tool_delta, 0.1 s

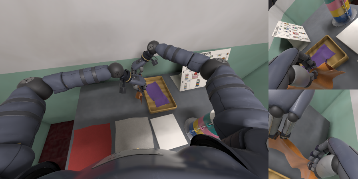R 27 484 473, 8 100 2, -98 8 -16, 0, tips 16 41 123, 21 55 125, 4 55 125, -12 50 122, -28 52 109. L 35 475 330, 8 99 6, -98 9 -16, 0, tips 15 -46 122, 21 -58 125, 4 -57 124, -12 -55 122, -28 -57 109. Base. Head -9 54. Camera 657, 0 81 58, 100 0 0

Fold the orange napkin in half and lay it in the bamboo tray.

R501478501501500499500t500511496i499492497m500496498r500500500l500501500 L500476502501499499500t502492496i500508497m500501500r500500500l500500500 B500500500 E500499
